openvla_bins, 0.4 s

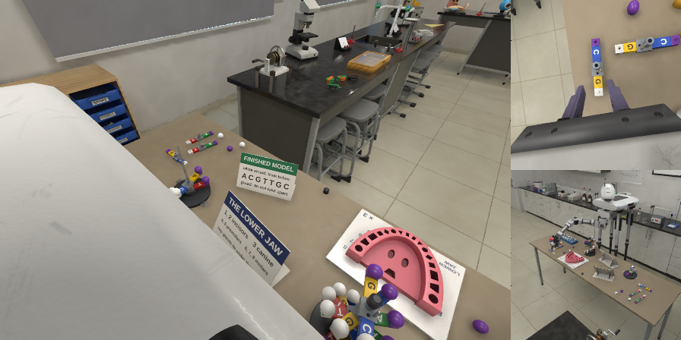R 673 314 504, 37 85 37, -65 52 -55, 40. Base. Head 44 43. Camera 660, 0 -73 -68

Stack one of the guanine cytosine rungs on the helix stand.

131 140 137 127 144 145 94 128 128 128 128 128
